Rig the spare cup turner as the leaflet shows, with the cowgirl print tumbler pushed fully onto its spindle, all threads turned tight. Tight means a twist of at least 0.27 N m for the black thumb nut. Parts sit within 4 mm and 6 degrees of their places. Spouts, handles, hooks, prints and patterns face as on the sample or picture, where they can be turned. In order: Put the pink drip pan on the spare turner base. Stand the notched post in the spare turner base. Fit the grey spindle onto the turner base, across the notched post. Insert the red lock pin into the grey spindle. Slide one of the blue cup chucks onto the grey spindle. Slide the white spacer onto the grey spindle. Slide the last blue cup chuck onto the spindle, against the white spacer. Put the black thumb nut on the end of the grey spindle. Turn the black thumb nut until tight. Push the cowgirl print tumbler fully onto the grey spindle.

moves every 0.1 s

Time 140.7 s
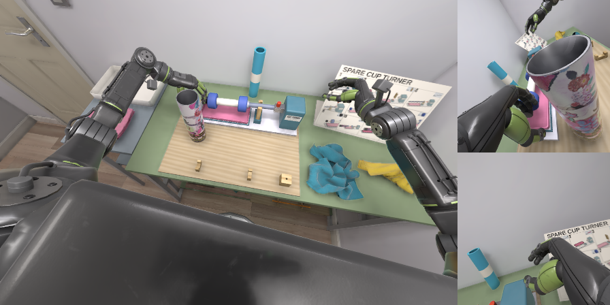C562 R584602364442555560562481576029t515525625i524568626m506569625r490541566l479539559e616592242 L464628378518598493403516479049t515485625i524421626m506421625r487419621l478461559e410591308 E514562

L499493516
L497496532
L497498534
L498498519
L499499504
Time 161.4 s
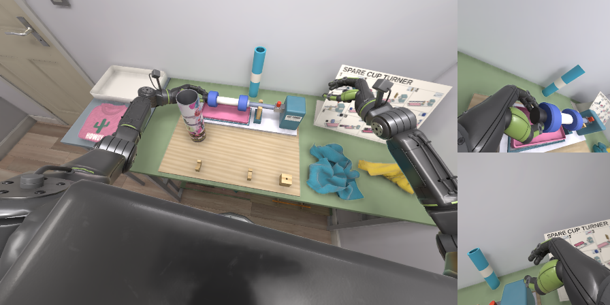C562 R584602363442555560562481576029t515525625i524568626m506569625r490541566l479539559e616592242 L470634390594527478483482403029t518474624i523429625m506430625r490458556l478459552e420603302 E514562

L501499499509500498500t499474492r500498499
Lt498473491i499515496m500512496
L501498499501500500500t497474491
hold
Lt496475491
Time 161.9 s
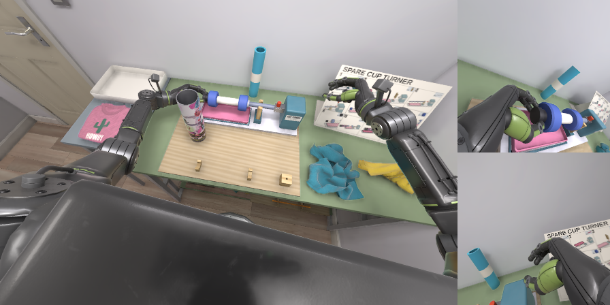C562 R584602364442555560562481576029t515525625i524568626m506569625r490541566l479539559e616592242 L470634390594527480482490402029t519474624i523429625m505431625r490457556l478458551e421604302 E514562

L501499499501500500500
L501499499505500499500
L501498499509500498500t495475492i499514496
L501499498511500498500
L501499498510500498500
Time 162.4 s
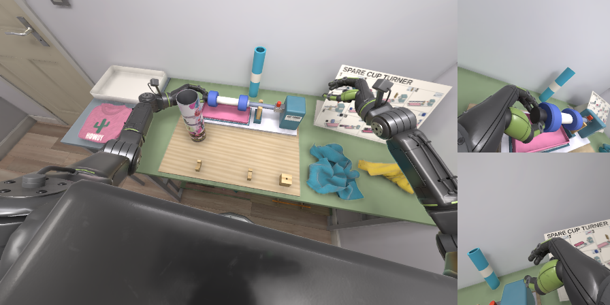C562 R584602364442555560562481576029t515525625i524568626m506569625r490541566l479539559e616592242 L470634390595527483482502402028t520473624i523429625m505431625r490457556l478458551e423605301 E514562

L501498499507499499500t492476492m502511496
L501498499
hold
L501499499501500500500
Lt490476491m501511495
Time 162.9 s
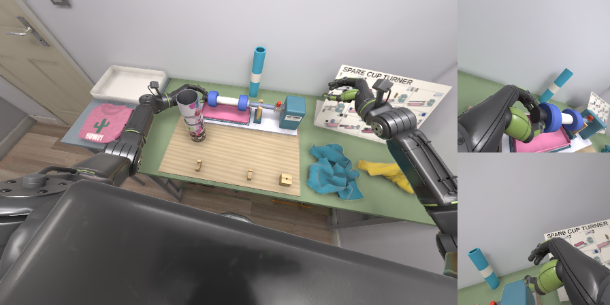C562 R584602364442555560562481576029t515525625i524568626m506569625r490541566l479539559e616592242 L470634390595527484482505402028t520473624i524429625m506431625r490457556l478458551e423606301 E514562

hold
Lt489477492
L501499499504500499500t489476491m501512495
L501499498507500499500t489474491i499514496
L501499498508500499500
L501499498508500499500
